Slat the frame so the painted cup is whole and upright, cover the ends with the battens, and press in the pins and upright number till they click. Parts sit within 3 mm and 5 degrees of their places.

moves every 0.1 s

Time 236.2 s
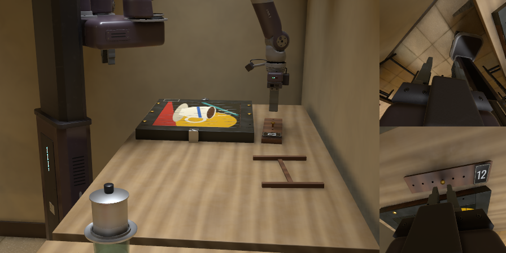C515 R572597653500600501482501402022e536481641 L415572755500600499556499417049e415445749

R500499500
hold
hold
hold
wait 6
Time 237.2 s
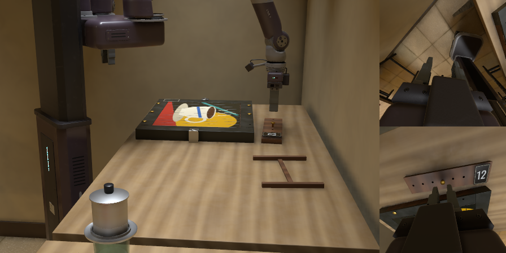C515 R572597654501600501482501402022e536481641 L415572755500600499556499417049e415445749

R499507500
R499515500
R499520499500501499500
R499521499
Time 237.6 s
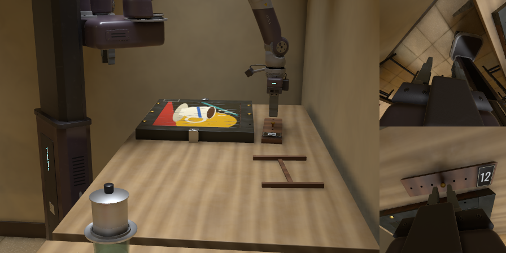C515 R572603654501600500481500402022e537486642 L415572755500600499556499417049e415445749

R500518499
R500514499
R499508499
R499504500
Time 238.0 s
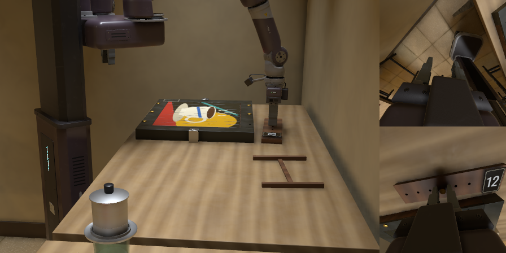C515 R572610654501600500481501402022e537492642 L415572755500600499556499417049e415445749

hold
hold
R499499499500500500478
hold
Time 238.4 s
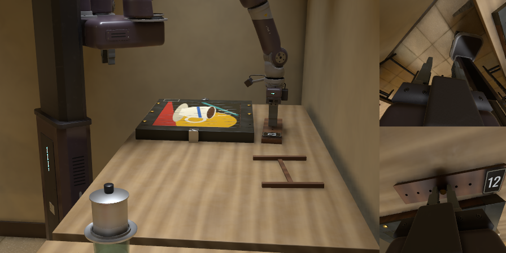C515 R572610654501600500481501402020e537493642 L415572755500600499556499417049e415445749

hold
hold
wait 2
R499493499
R498486499
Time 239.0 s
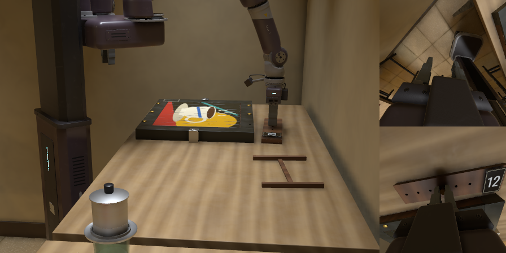C515 R572609654501600500481501402013e537492642 L415572755500600499556499417049e415445749

R495475497
R489468494
R474474485
R462486478
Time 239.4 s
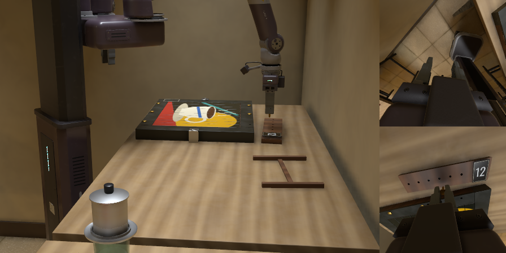C515 R566598651502600500481501402013e534479640 L415572755500600499556499417049e415445749

R461494478
R469499482
R479500487
R487500492
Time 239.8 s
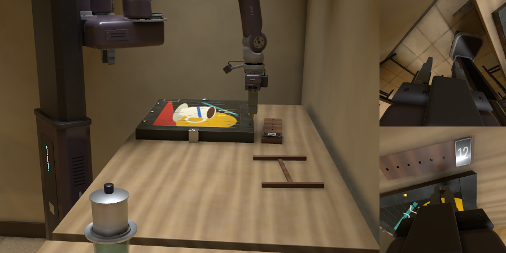C515 R552597643502600500481501402013e531473637 L415572755500600499556499417049e415445749

R493499496
R497499498
hold
hold
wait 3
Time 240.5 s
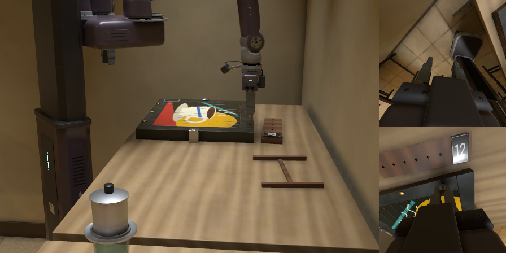C515 R551597642501600500481501402013e531473637 L415572755500600499556499417049e415445749

R500504500
R500508500
R500510500
R500511499
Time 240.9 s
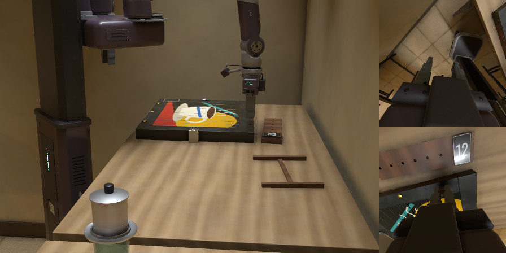C515 R551601643501600500481500402013e532476637 L415572755500600499556499417049e415445749

R499510499
R499507499
hold
R500500500
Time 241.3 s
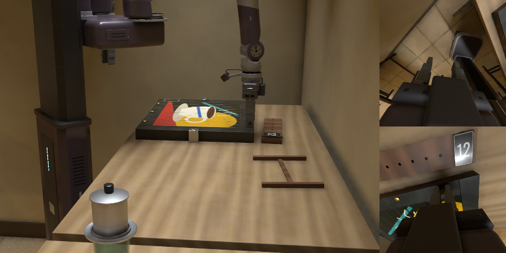C515 R551604642501600500481501402013e532479637 L415572755500600499556499417049e415445749

hold
hold
R499502499
R499505499
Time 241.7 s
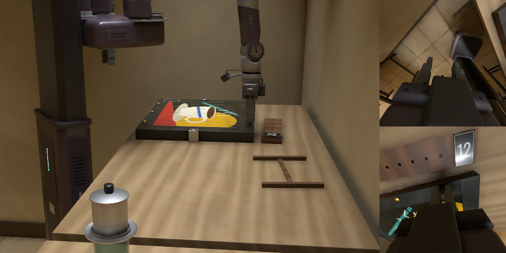C515 R551604643501600500481501402013e533480637 L415572755500600499556499417049e415445749

R499506499
R499506499
hold
hold
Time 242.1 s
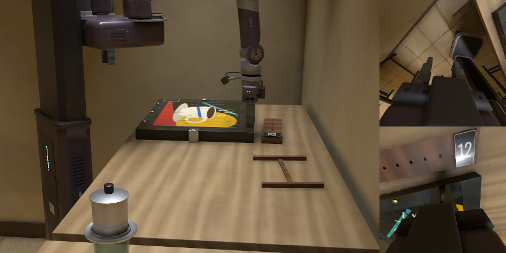C515 R551606642501600500481500402013e533481637 L415572755500600499556499417049e415445749

hold
R499500500501499500510
R499500500501499500509
R499500500500500500500
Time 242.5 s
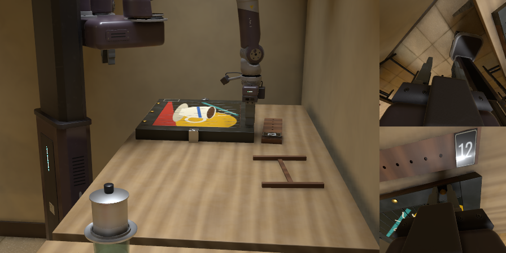C515 R551606643501600501482501402022e533482637 L415572755500600499556499417049e415445749

hold
R499494499
R499483499
R499482499
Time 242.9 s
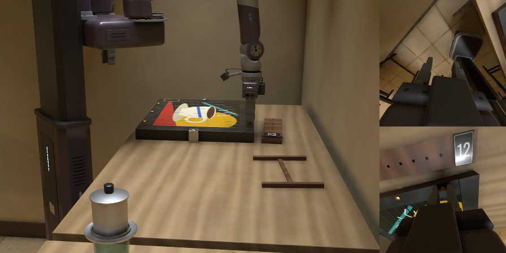C515 R551602643502600501481501402022e532478637 L415572755500600499556499417049e415445749

R499490499
hold
hold
R500500499500500500478
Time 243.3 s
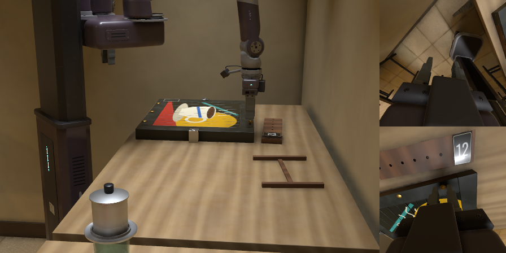C515 R551601643501600500481501402022e532476637 L415572755500600499556499417049e415445749

hold
hold
hold
R500502499
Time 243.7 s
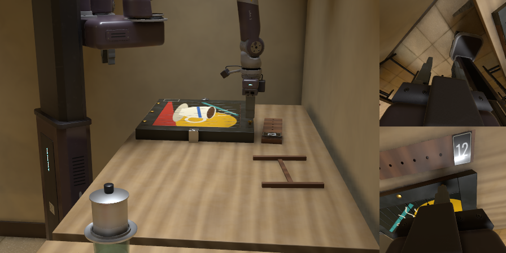C515 R551601642501600500481501402000e532476637 L415572755500600499556499417049e415445749

R500506499
R500509499
R499511499
R499511499
